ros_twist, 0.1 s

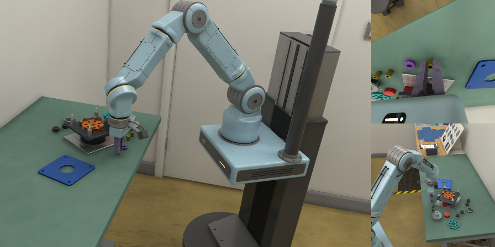R 572 135 26, 0 0 -100, 61 79 0, 11. Base. Camera 825 1254 692, -35 -83 -44, -93 34 11

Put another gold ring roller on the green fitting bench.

twist: {linear: {x: 0.000, y: 0.000, z: -0.008}, angular: {x: 0.00, y: 0.00, z: 0.00}}
gripper: {position: 0.008}
cmd_vel: {linear: {x: 0.000, y: 0.000}, angular: {z: 0.00}}
